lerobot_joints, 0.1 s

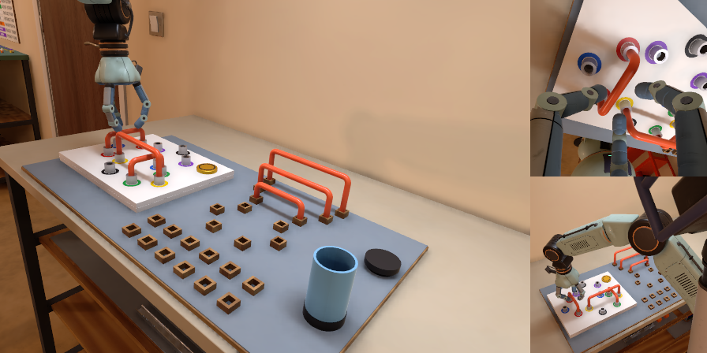R joints -33 35 79 -13 63 128, 477 275 99, 0 -14 -99, 1 -99 14, 38, tips 0 -24 146, 25 15 146, -24 15 147. Torso joints 256. Base. Camera 51 -501 362, 72 57 -40, 65 -75 9
{"j1.pos": -32.6, "j2.pos": 35.4, "j3.pos": 79.1, "j4.pos": -13.1, "j5.pos": 63.2, "j6.pos": 128.3, "grip.pos": 27, "thumb_x.pos": 0.0, "thumb_y.pos": -23.5, "thumb_z.pos": 145.8, "index_x.pos": 25.1, "index_y.pos": 15.2, "index_z.pos": 146.5, "middle_x.pos": -24.2, "middle_y.pos": 15.2, "middle_z.pos": 146.8, "t1.pos": 256.0, "forward.pos": 0.0, "left.pos": 0.0, "turn_left.pos": 0.0}

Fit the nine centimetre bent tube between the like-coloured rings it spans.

{"j1.pos": -30.2, "j2.pos": 32.3, "j3.pos": 83.3, "j4.pos": -7.5, "j5.pos": 57.6, "j6.pos": 123.5, "grip.pos": 24, "thumb_x.pos": 0.0, "thumb_y.pos": -24.8, "thumb_z.pos": 146.5, "index_x.pos": 21.3, "index_y.pos": 12.5, "index_z.pos": 146.7, "middle_x.pos": -21.8, "middle_y.pos": 13.3, "middle_z.pos": 146.6, "t1.pos": 256.0, "forward.pos": 0.0, "left.pos": 0.0, "turn_left.pos": 0.0}
